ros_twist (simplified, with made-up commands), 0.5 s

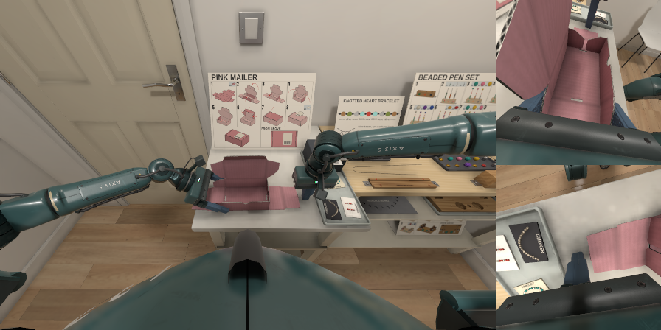R 413 -189 18, 1 0 -100, -1 100 0, 0. L 415 71 15, 0 -81 -59, -100 1 0, 92. Base. Head 0 46. Camera 110 0 477, 70 0 -72, 0 -100 0

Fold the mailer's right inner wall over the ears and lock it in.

right_twist: {linear: {x: 0.000, y: 0.005, z: -0.018}, angular: {x: 0.01, y: 0.00, z: 0.02}}
right_gripper: {position: 0.000}
left_twist: {linear: {x: 0.000, y: 0.000, z: 0.000}, angular: {x: 0.00, y: 0.00, z: 0.00}}
left_gripper: {position: 0.090}
cmd_vel: {linear: {x: 0.000, y: 0.000}, angular: {z: 0.000}}
head: {pan: 0.00, tilt: 0.00}
